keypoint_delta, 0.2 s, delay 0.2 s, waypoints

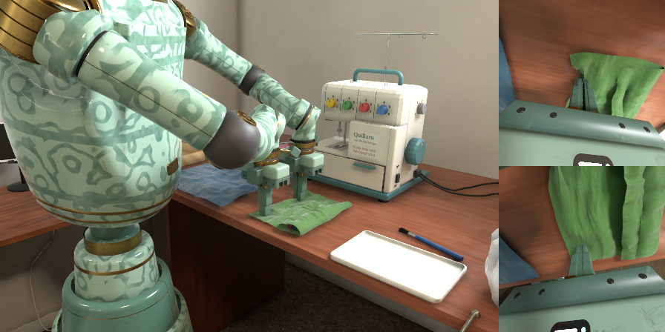R 39 400 896, 1 100 -2, 72 -2 -70, 0. L 132 403 996, 0 100 0, 72 0 -70, 2. Base. Camera 416, 0 31 95, 100 0 0

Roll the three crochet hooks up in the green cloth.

R501493500499500500500500500 L500503500501501497495501503 B500500499
